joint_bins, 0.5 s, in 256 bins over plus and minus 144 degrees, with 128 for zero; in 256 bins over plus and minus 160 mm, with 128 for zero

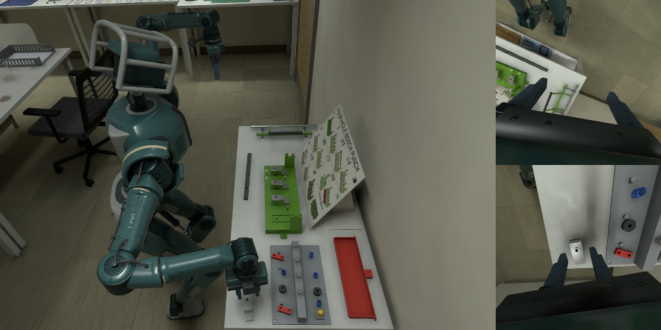R joints 107 110 -111 113 -97 87 -84, 270 -526 67, 1 0 -100, 100 -3 1, 41. L joints 4 124 27 115 134 -99 36, 304 321 356, 0 0 -100, 0 100 0, 110. Torso joints 328. Base. Camera 217 -1004 1007, 11 73 -67, 98 -19 -4

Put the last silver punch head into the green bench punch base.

129 129 128 127 128 128 128 95 128 128 128 128 128 128 128 255 128 128 128 128
